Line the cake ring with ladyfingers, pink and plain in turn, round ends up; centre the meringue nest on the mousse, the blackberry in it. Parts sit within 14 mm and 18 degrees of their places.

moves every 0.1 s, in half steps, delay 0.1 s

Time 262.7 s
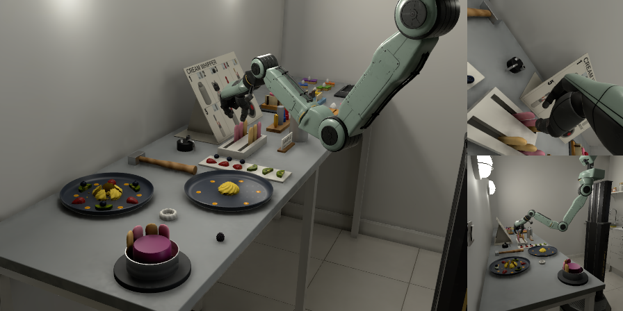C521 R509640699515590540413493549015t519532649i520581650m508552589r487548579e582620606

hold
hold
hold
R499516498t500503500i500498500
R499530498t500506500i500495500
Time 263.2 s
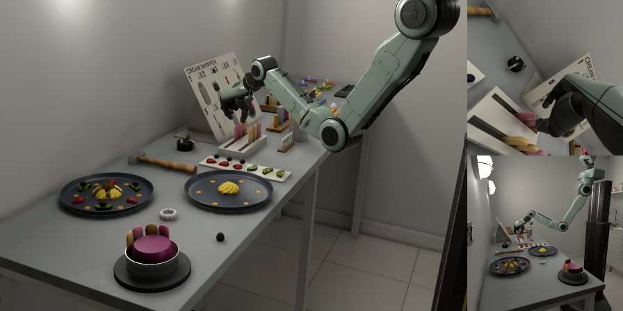C521 R509641699515590540413492549014t519533649i521581650m508552589r487548579e583621605

R497534499i500495500
R498528501t500505500i500494500
R500520500t500505500i500494500
R502512499t500505500i501494500
Rt500505500i501494500
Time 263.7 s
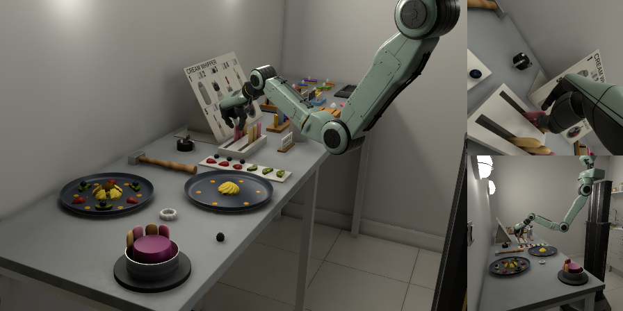C521 R509648699515590540413492549001t519541649i521572650m508552589r487548579e584622604

Rt500505500i501494500
Rt500503500i500498500
Rt500504498i500496498
R500498500t501507497i501493497m501500497r500500497
R500486500m501500496r500500496
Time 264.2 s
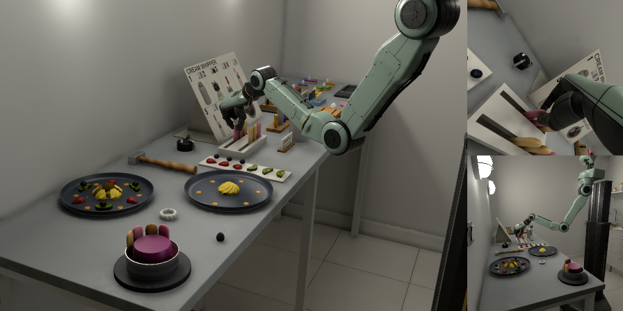C521 R509647699515590540413492549000t519544649i522569650m508552588r487548578e584622604

R500468500t501508498i501493498
R500446500m500500496r500500497
R499426498m500500496r500500497
R497416490500498500500m500500496r500500497
R494420478m500500496r500501497
